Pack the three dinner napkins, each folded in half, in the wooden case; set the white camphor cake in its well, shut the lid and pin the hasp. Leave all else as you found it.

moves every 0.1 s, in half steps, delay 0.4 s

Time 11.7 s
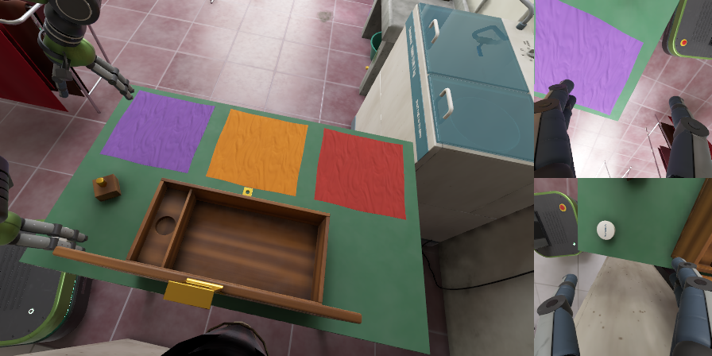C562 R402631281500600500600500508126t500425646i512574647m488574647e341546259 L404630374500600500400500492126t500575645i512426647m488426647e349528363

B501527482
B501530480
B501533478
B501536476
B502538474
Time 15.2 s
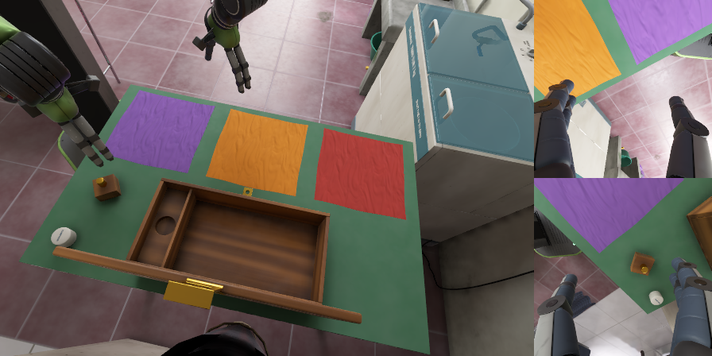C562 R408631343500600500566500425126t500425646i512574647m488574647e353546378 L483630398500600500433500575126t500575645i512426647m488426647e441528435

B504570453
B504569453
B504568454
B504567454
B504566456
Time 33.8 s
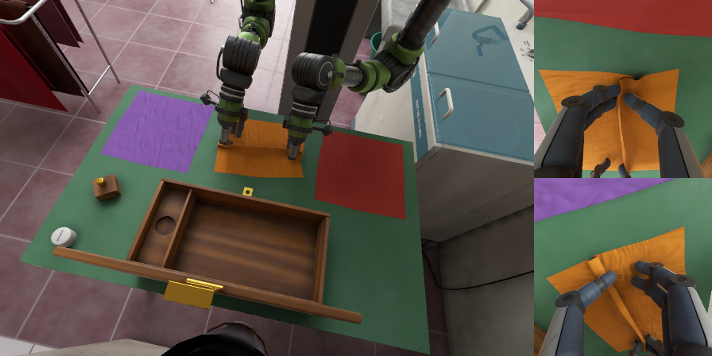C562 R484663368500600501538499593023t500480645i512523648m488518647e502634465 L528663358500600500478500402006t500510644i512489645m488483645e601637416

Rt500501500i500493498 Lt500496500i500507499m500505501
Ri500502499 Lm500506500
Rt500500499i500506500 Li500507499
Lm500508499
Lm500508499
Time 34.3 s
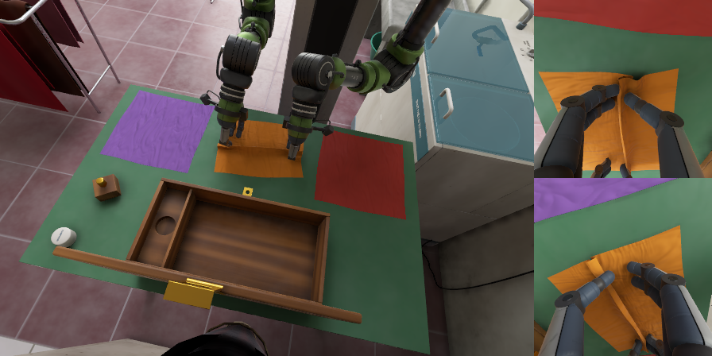C562 R484663368500600500538500593018t500480646i512512646m488518647e502634465 L528663358500600500478500402006t500509644i512489646m488482646e601637416

Lm500508499
Rt500501500i500501500 Lm500508498
Rm500501500 Lm500507498
hold
hold
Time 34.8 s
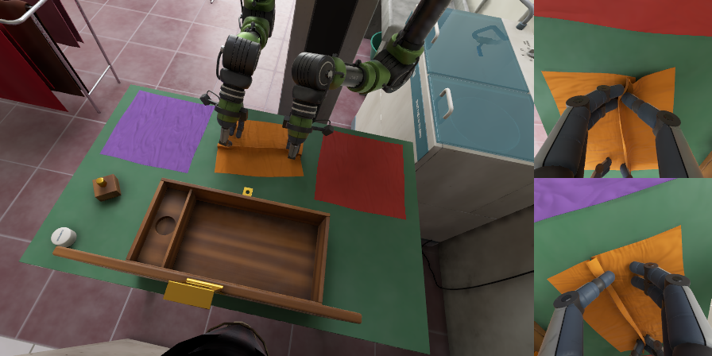C562 R484663368500600500537500593021t500480645i512518646m488518647e502634465 L527663358500600501478501402000t500507644i512493646m488489646e601637416

Rt500507501i500494500m500493500
hold
Rt500508500i500493500m500493499
Rt500510498i500493499m500492498
Rt500510498i500492498m500492498
Ri500493498
Rt500504499
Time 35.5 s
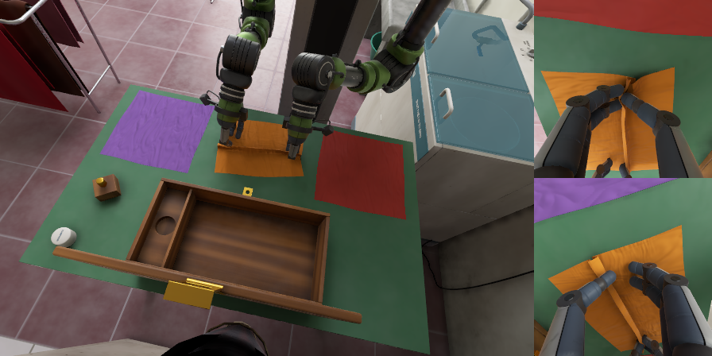C562 R484663368500600500537500593013t500483647i512514646m488513647e502634465 L527663358500600500478500402000t500506644i512493646m488493645e601637416

hold
hold
R500494500 L500494500
R499486498 L500484500
R498468497 L498466501
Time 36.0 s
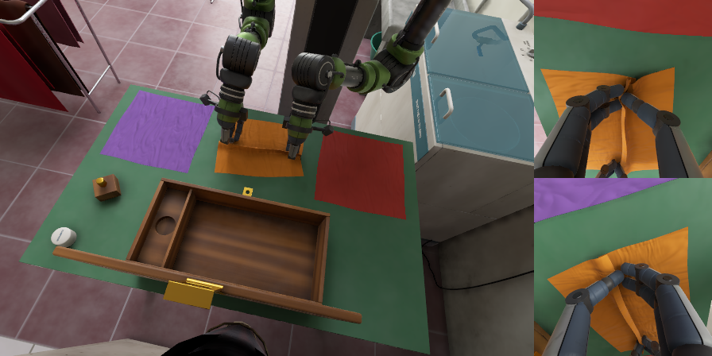C562 R484663368500600500538500593000t500493645i512505644m488505645e502634465 L527663358500600500478500402000t500506644i512493646m488493645e601637416

R496452498500502500500 L498450501
R496442500 L497442502
R497444502498502501500 L497444502
R499462503 L499460503
R501480502
hold
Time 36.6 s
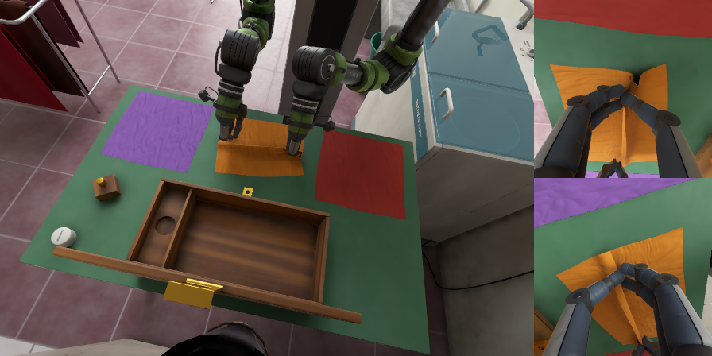C562 R483657367500600500538500592000t500493645i512505644m488505645e502635462 L527657357500600500478500402000t500507645i512494645m488494645e598636414

hold
hold
hold
hold
R500500500 L500500500
hold
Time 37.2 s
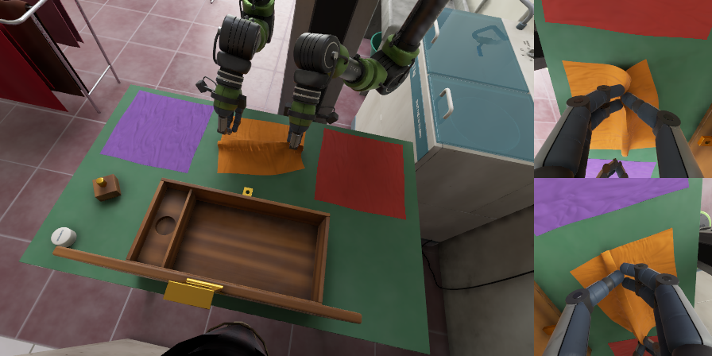C562 R483652367500600500538501592000t500493645i512505644m488505645e501635460 L527652358500600501478501402000t500507645i512494645m488494645e596636413

hold
hold
R501498502
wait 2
L503508505
L502518508
L503528512
L504532514
L505534516
L504530514
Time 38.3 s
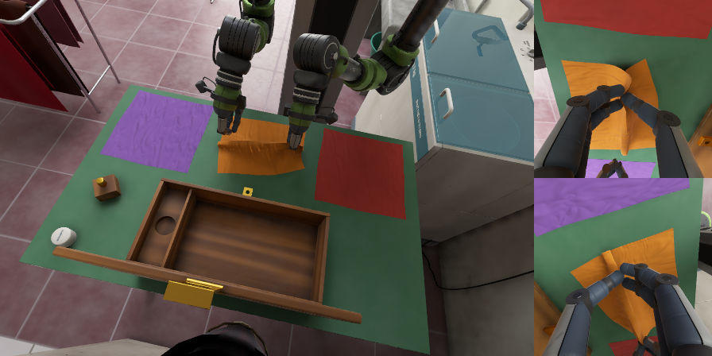C562 R483652367500600500538500592000t500493645i512505644m488505645e501635460 L527652358500600501478501402000t500507645i512494645m488494645e597636413

L503520510498500501500
hold
hold
hold
hold
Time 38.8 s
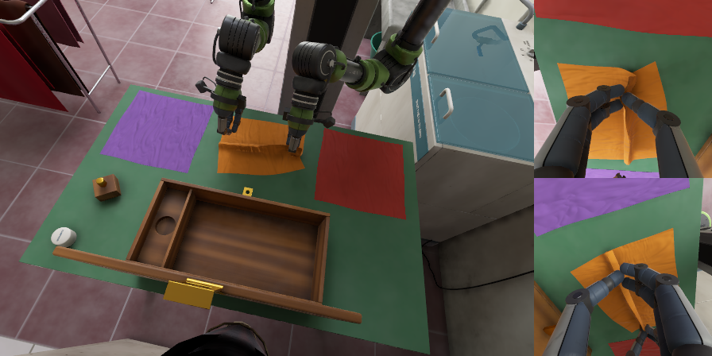C562 R483652367500600500538500592000t500493645i512505644m488505645e501635460 L527659360500600501478501402000t500507645i512494645m488494645e600637415

Rt500489501i500512502m500512502 Lt500513501i500488501m500488502
Rt500481501i500521502m500520502 L501498502t500524501i500477501m500476502
Rt500474501i500525502m500525502 Lt500530500i500472501m500472501
Rt500473500i500528501m500527501 Lt500527500i500472500m500472500
Rt500480500i500521500m500522500
Lt500508500
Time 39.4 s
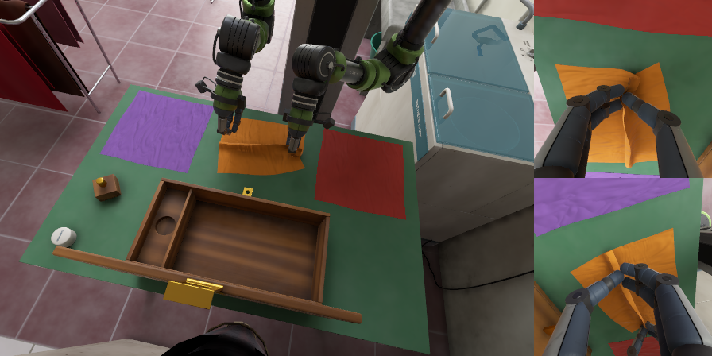C562 R483652367500600500538500592005t500488645i512510645m488510646e501635460 L527660360500600500478500402007t500513645i512489646m488489646e601637416

Li500496500m500496500
hold
Rm500501500 L501498502
L501496502
hold
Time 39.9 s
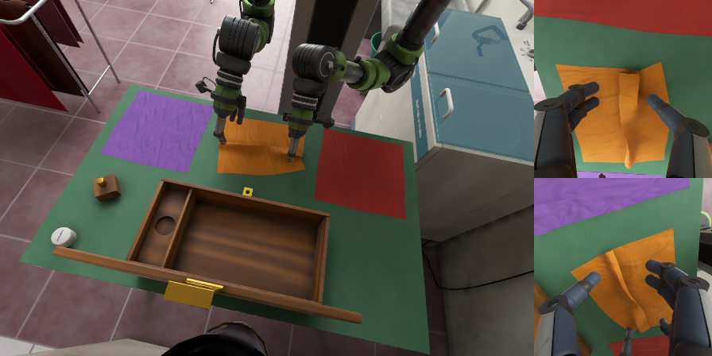C562 R483652367500600500538500592067t500457646i512541647m488542647e501635460 L527660360500600500478500402069t500544646i512458646m488458647e601637416

L501494502
L500494500
R501498502 L500492500
R501494497 L500486496
R499486494500502500500 L498474489
R497478488 L497458479
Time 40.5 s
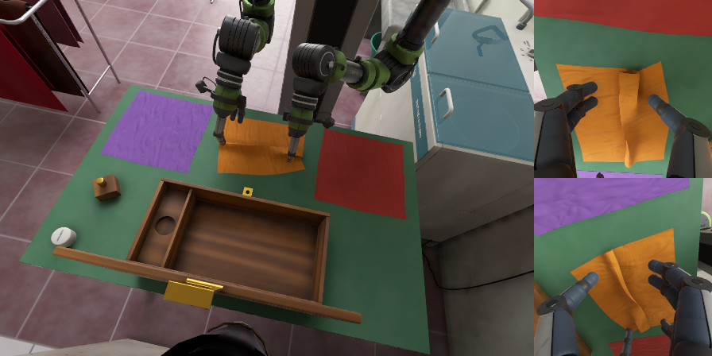C562 R483652367500600500538500592069t500456646i512542647m488543647e501635460 L527659360500600500478500402069t500544645i512457647m488457647e601637416

R497472483 L494444471
R497468479 L494440466
R498470480 L495442468
R498476485 L497456476
L498472489
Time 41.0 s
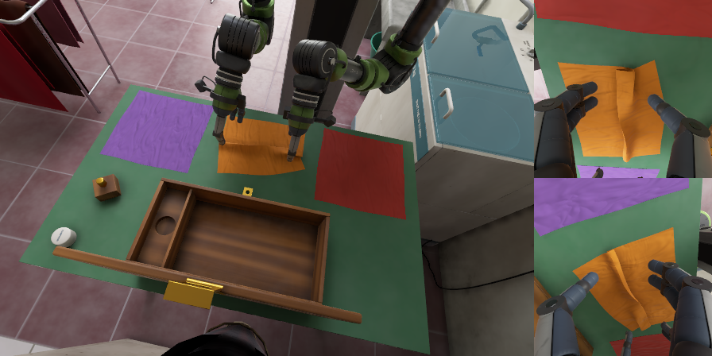C562 R482650366500600500539500592069t500456646i512542647m488543647e501636457 L527655359500600500478500402069t500544645i512457647m488457647e598636414

L501488497
hold
hold
R510518485511506498500 L506520510510482497500
R518538468519510496500 L511540522519466493500
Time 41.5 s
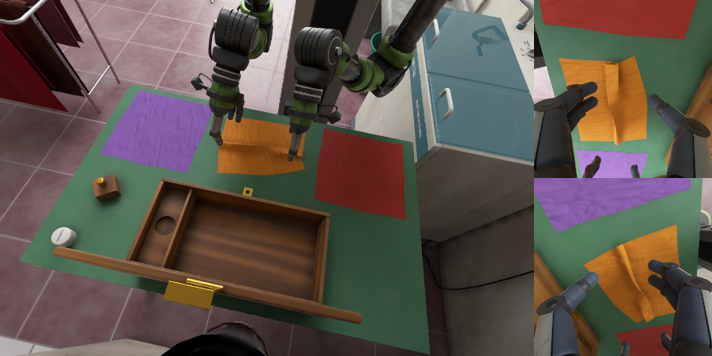C562 R482645362500600500539500592069t500456646i512542647m488543647e500637450 L526645352500600500478500402069t500544645i512457647m488457647e591635409

R525558457527512495500 L515558528526454489500
R524564458527512495500 L515564528526454489500
R519566473520508498500 L512566521519466493500
R511562487 L507562512
R502548496 L503548501
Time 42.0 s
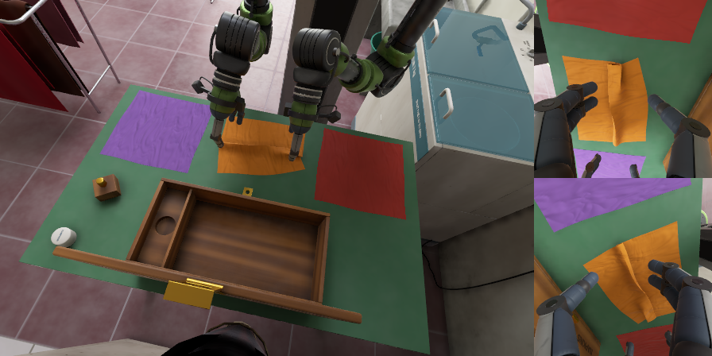C562 R483649359501600506542494590069t500456646i512542647m488543647e499637443 L527649355502600506489507401069t500544645i512457647m488457647e590635409

R498532497 L499532491
R495514491 L497516479
R493510488t500498500 L493508469
R491510485 L491508461t500504501
R489508481t500494500 L489506455t500508501
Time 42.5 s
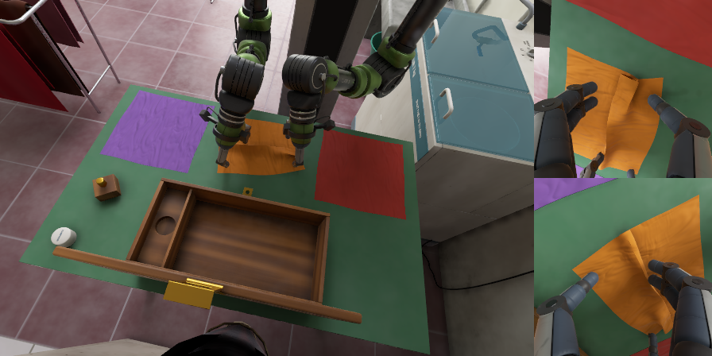C562 R486661355503599517546484587069t500457646i512542647m488543647e499637440 L528661357504598517508517402069t500544645i512457647m488457647e592635409

R488508479t500491500 L491506454t500511501
R488506479t500488501 L491506454t500513501
R488506479t500485501 L491506454t500515501
R488506479t500484501 L491506454t500516500
R488506479t500483501 L492506456t500518500
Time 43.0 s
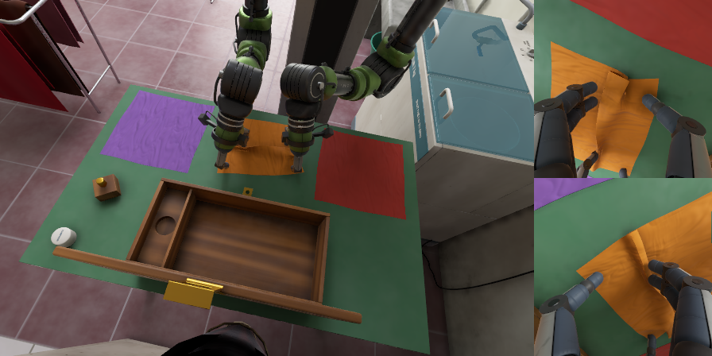C562 R485662353503599516546485587061t500464645i512542647m488543647e498637438 L527662352503599517508516402061t500536645i512457647m488457647e589634407

R489502481t500482500 L493502457t500517500
R492486484t500482500 L494486466t500516500
R494468494t500483500 L498466480500502500500
R498450520493496500500 L504450511492514502500t500504500i500501500
R501438553483492503500t500504500 L511438545483528506500t500488500i500505500m500504500
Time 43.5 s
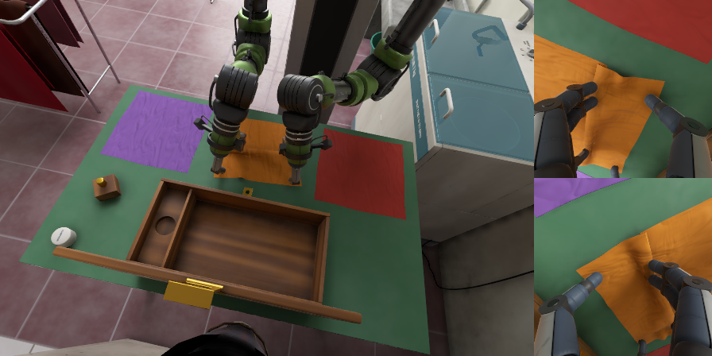C562 R482662349503599516546485587064t500461645i512542647m488543647e498636434 L525662343503599516508516402068t500542645i512457647m488457647e584632401

R505440581474488504500t500510500 L518440573476542510500t500496500i500500501m500500499
R505448590473486505500t500511500 L521446581473546509500t500495500i500499500
R504466565479490503500 L516464558481534507500t500497500m500498500
hold
L501496506498506501500
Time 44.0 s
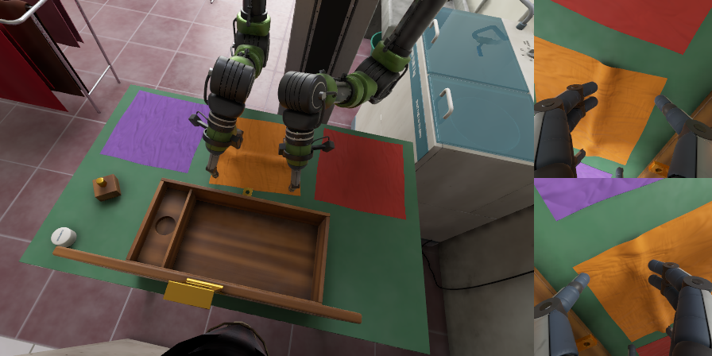C562 R481654351502599511544489589079t500447645i512542647m488543647e498637439 L525654343503599511499511401072t500548645i512459647m488458647e587634404

R500500500 L500502500500502500500
hold
R502498503
L502498503
hold
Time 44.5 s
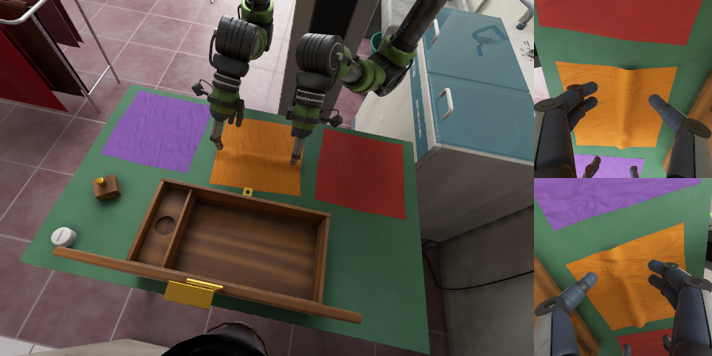C562 R482649361500600499539501592071t500455645i512542647m488543647e500637451 L527648352500600500480500402071t500545645i512457647m488457647e593635410

R503498501
hold
hold
hold
R502520503i500502500m500501500 L503520510500496500500i500499500m500499500
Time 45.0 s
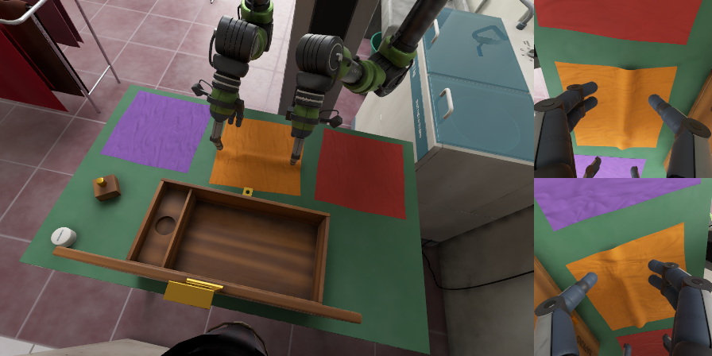C562 R482649361500600500539500592071t500455645i512542647m488543647e500637451 L527648352500600500480500402070t500545645i512457647m488457647e593635410

R503542505 L506540517500492500500
R504560507i500501500 L506560522500490500500
R503564505500500500500 L506564522500490500500
R503558505 L505558516501492502500
R501546502 L503548510
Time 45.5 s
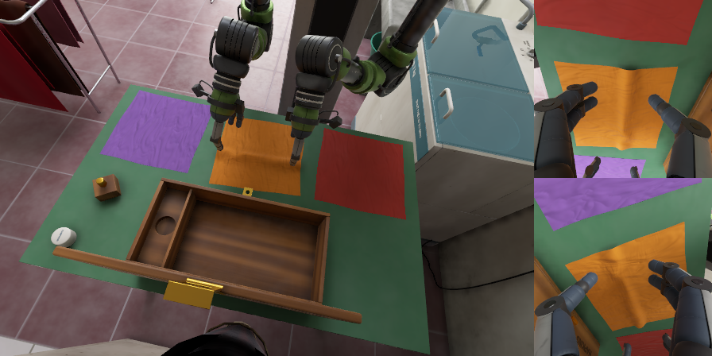C562 R482651361500600500539500592071t500455645i512544647m488544647e500636453 L527651352500600500481500402071t500545645i512457647m488456647e594636411

R504530502 L502532503
R507518500500498500500 L501520502
R512508500500496500500
R513504499500496500500
hold
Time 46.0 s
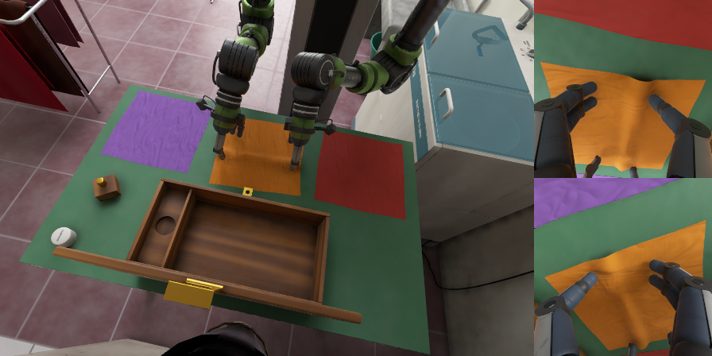C562 R482662362500600500539500592071t500455645i512544647m488544647e501636458 L528662355500600501487501401071t500545645i512457647m488456647e599636414

Ri500501500 Li500499500
Lt500501500
hold
Rt500499500
hold
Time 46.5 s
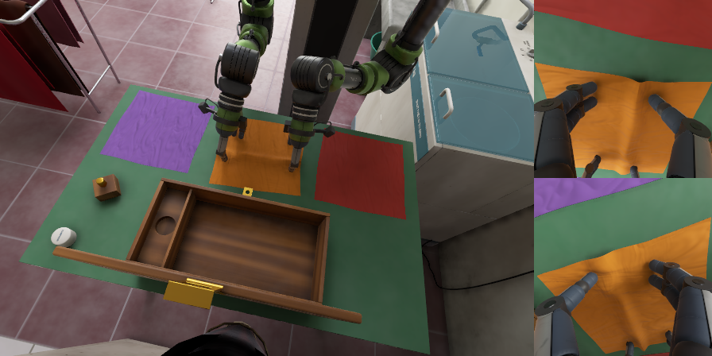C562 R484663361500600501537499593071t500455645i512543646m488544646e501636458 L528663355500600501486501401071t500545645i512457646m488456647e600636415

Rt500509500i500492500m500492500 Lt500492500i500508500m500508500
Rt500512500i500488500m500488500 Lt500488500i500512500m500512500
Rt500512500i500488500m500488500 Lt500488500i500512500
Rt500512500i500488500m500488500 Lt500488500i500512500m500512500
Rt500512500i500488500m500488500 Lt500488500i500512500m500512500
Rt500512500i500488500m500488500 Lt500488500i500512500m500512500
Rt500510500i500488500m500488500 Lt500489500i500512500m500513500
Rt500505500i500499500m500487500 Lt500495500i500505500m500501500
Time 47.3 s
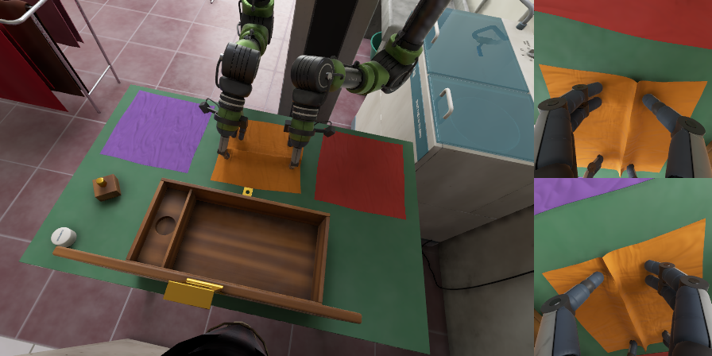C562 R484663362500600501537499593052t500467646i512536647m488537647e501636458 L528663356500600501487501401051t500534646i512466646m488464647e600637415

Rt500503499i500496499m500497499 Lt500496500i500505500m500500499
Rt500509497i500490498m500494498 Lt500494498i500504499m500507498
Rt500514495i500485497m500490497 Lt500489496i500509497m500512497
Rt500514495i500484497m500489497 Lt500486494i500513496m500514497
Ri500486497m500492498 Lt500489496i500512497m500511498
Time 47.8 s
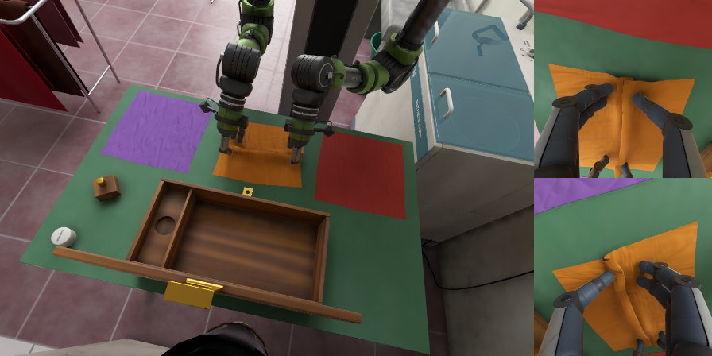C562 R484663362500600501537499593032t500479645i512530647m488525647e501636458 L528663356500600501486501401030t500521646i512478647m488469647e600637415

Rt500506498i500490498m500494499 Lt500492498i500509498m500508499
R501500502t500503500i500494499m500497500 Lt500496500
Rt500499502i500498500m500500501 Lt500500502i500502501m500501501
Rt500497503i500500501m500502501 Lt500502502i500500501m500499501
Rt500496503i500501502m500503502 Lt500503502i500500501m500498501
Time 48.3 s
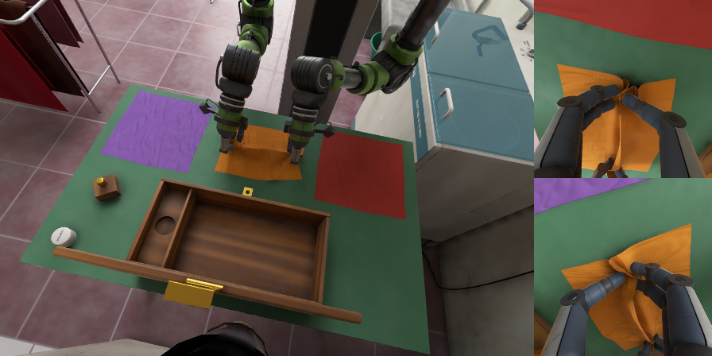C562 R484664361500600501537499593003t500494640i512516644m488514644e501636458 L528664355500600501487501401002t500506640i512489644m488484644e600637415

Rt500496503i500502502 Lt500503502i500499501m500498501
Lm500498501
Lt500503501
Lt500498501i500506500m500505501
hold
Rt500498501 Li500506499m500506500
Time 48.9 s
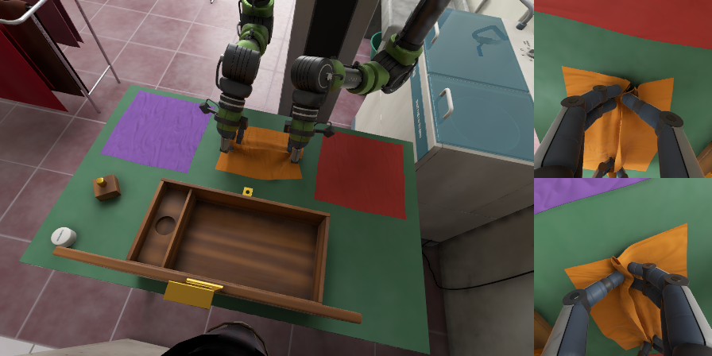C562 R484663361500600500537500593006t500491644i512515645m488515645e501636459 L528663355500600501487501401005t500509644i512489645m488484645e600637415

Rm500502501 Lm500507499
Lm500508498
Ri500502501
hold
Rt500498501
hold
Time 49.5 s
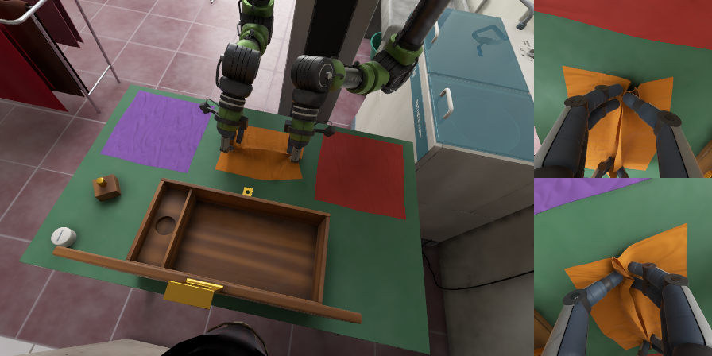C562 R484663361500600500537500593007t500491644i512515646m488515646e501636459 L528663355500600501487501401000t500508645i512491646m488491646e600637415

hold
Rt500503500i500494500m500494500
hold
Ri500493499m500493499
Ri500492498m500492498
Ri500492498
Ri500492498
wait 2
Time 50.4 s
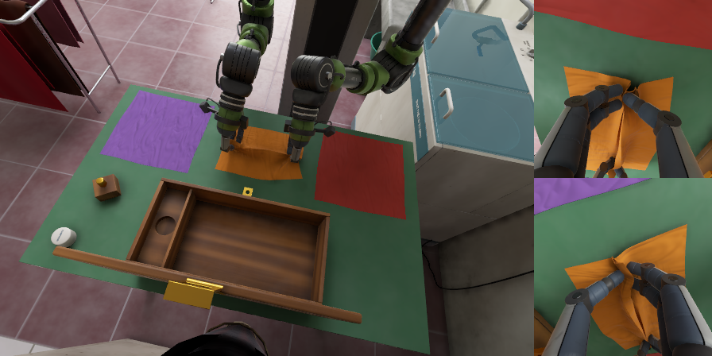C562 R484663362500600500537500593001t500493644i512513646m488509646e501636459 L528663355500600500487500401000t500508645i512491646m488493645e600637415

hold
R500494500 L501496502
R500484500 L501486502
R498466501 L498468501
R497450502 L498450501
R495442503 L497442502
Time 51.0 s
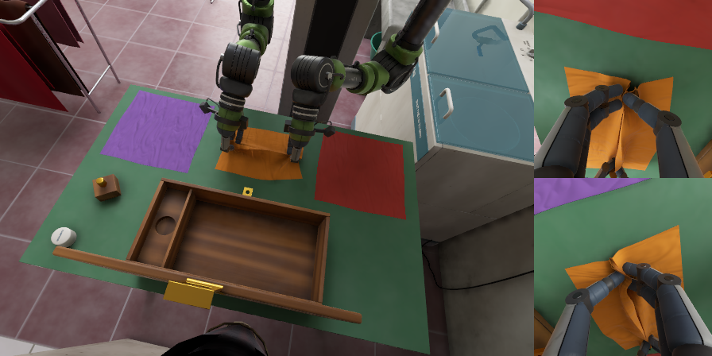C562 R484663361500600500537500593000t500493644i512508645m488507645e501636459 L528663355500600501487500401000t500508645i512491646m488493645e600637415

R495446503 L498444504499500498500
R497462502500502500500 L499462503
hold
L501494502
hold
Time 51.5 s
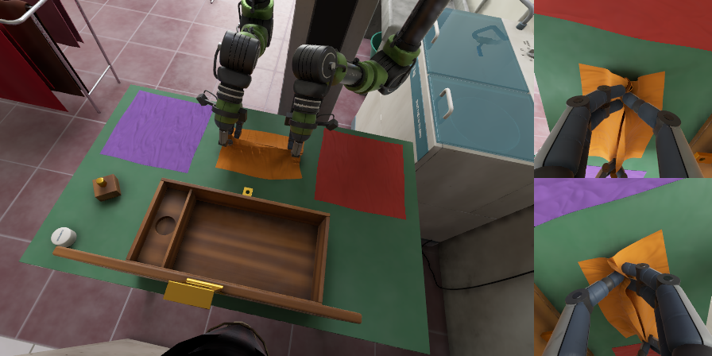C562 R483654362500600500537500593000t500493645i512507645m488506645e500636455 L528654355500600501487501401000t500508645i512494645m488494645e596636413

hold
hold
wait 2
R500498500
hold
hold
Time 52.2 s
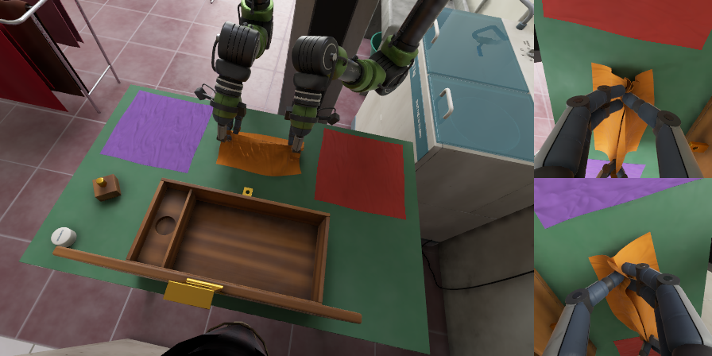C562 R483652361500600500538500592000t500493645i512507645m488506645e500636453 L527652355501600500486500401000t500508645i512494645m488494645e595636412

hold
R501478497497500502500 L502478496497500502500
R503456489492498502500 L503454489492500502500
R511432475489496504500 L510430473489502502500
R517422459489494504500 L518422456489502502500
R524428439490492503500 L523428433489504502500
R524440423492492502500 L522440412491506501500
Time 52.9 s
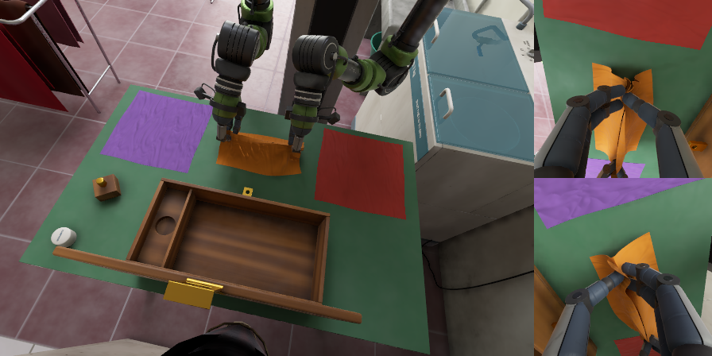C562 R483649361500600499538501593000t500493645i512507645m488506645e500636452 L527649355500600499486499401000t500508645i512494645m488494645e594636412

R513460408 L512460395493508500500
R499476398498498501500 L499476386497508499500
R486490392 L486490383
R480496389500502500500 L480498381500504500500
R478502390502502499500 L478502385503504501500
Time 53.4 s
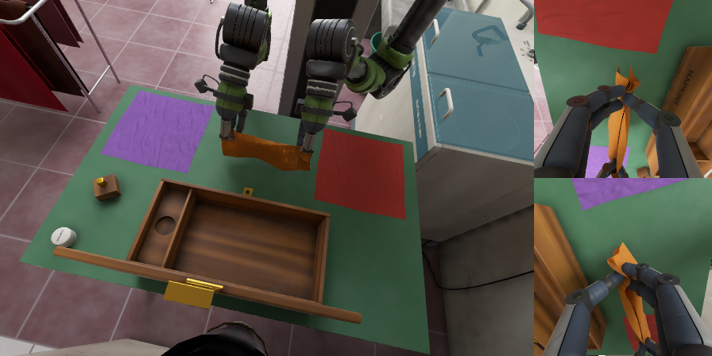C562 R487636347497600492533508594000t500493645i512507645m488506645e498637435 L531636340499600492483492402000t500508645i512494645m488494645e588634404

R477506392503502498500 L478506390504502500500
R479514398506502499500 L479514396506500499500
R480522405508500498500 L482522404506500499500
R482534415508500498500 L483536414507500500500
R485546425 L485546425507500500500
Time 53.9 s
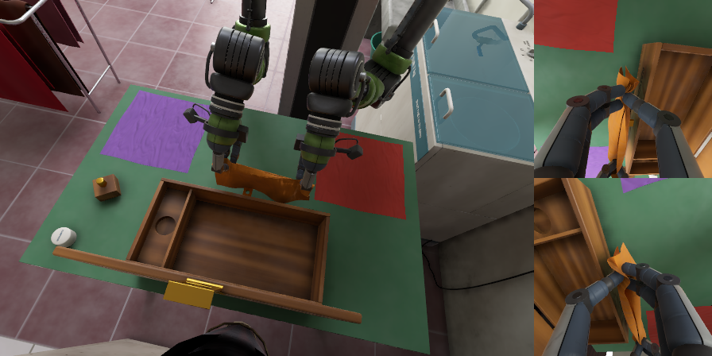C562 R483635324498600494534507594000t500493645i512507645m488506645e496632413 L527635315499600494480494402000t500508645i512495645m488494645e579628389

R488556437503498498500 L487558436
R490564445 L488564444
R489566451 L489568451500500500500
R490564452 L490564452
R490552452 L491554454498500501500
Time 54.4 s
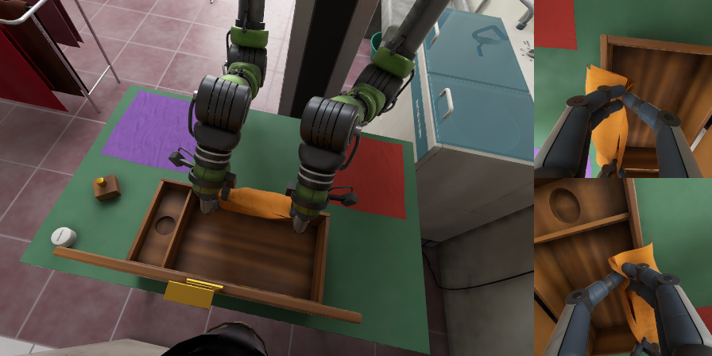C562 R479642307500600499534501594000t500493645i512507645m488506645e494627401 L523641298500600500480500402000t500508645i512495645m488494645e575622379

R492542451495498503500 L492540451494500501500
R491526450490498503500 L491526450490500503500
R491514450487498505500 L491514450486500504500
R492504456484500505500 L491504454484500505500
R493500462484500505500 L492502463485500502500
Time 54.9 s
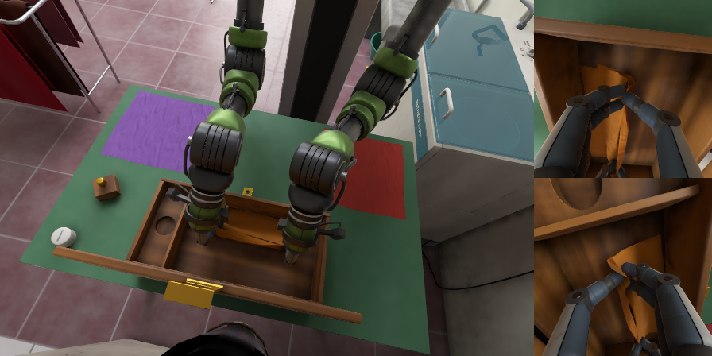C562 R477655296500600500533500594000t500493645i512507645m488506645e493624396 L521654287500600500480500402000t500508645i512495645m488494645e574618374

R496498477 L496498477489500502500
R498498489 L498498489
hold
hold
hold
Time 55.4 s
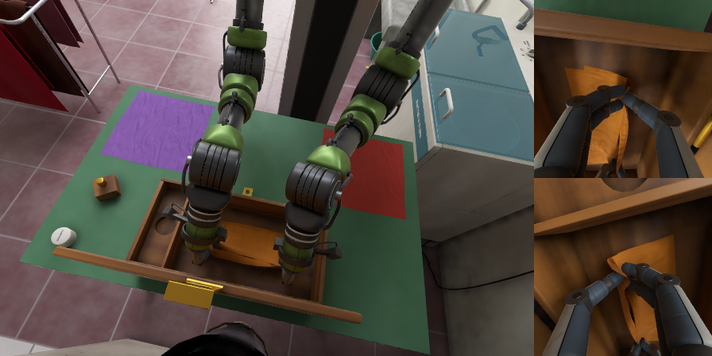C562 R475658286497600491532510594000t500493645i512507645m488506645e493622392 L519657277498600491480491403000t500508645i512495645m488494645e572615370

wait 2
Rt500488501i500512502m500513502 Lt500511500i500487502m500487502
R501496502t500476500i500524501m500525502 L502496503t500523500i500475502m500476502
R501494502t500470500i500529501m500530501 L502494503t500529499i500471501m500470501
R502492503t500473500i500528500m500528500 L502492503t500527500i500472500m500472500
R502492503t500478500i500523500m500523500 L502492503t500522500i500477500m500477500
R502492503t500483500m500514500 L502492503m500486500
